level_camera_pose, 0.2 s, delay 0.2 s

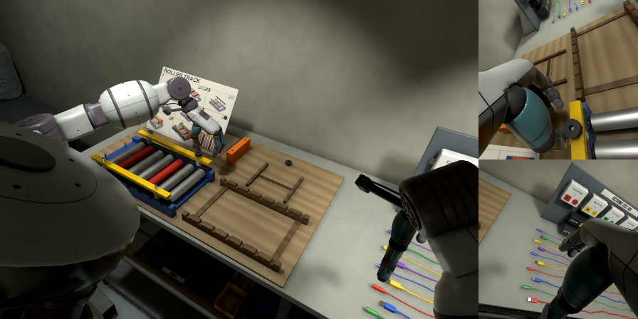R 341 475 378, 0 100 0, 72 0 70, 119, tips 21 -14 152, 30 130 154, 6 130 155. L -84 670 965, 0 100 -1, -97 0 22, 42, tips 17 -23 154, 30 -86 154, 6 -85 154. Base. Camera 795, 3 59 81, 100 -6 0
R585619344500600500572500570119t500500500i500500500m500500500 L479668491500600499403500522042t500500500i500500500m500500500 B500500500

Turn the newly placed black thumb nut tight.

L480667482500600499403500523032t503489498 B500500499
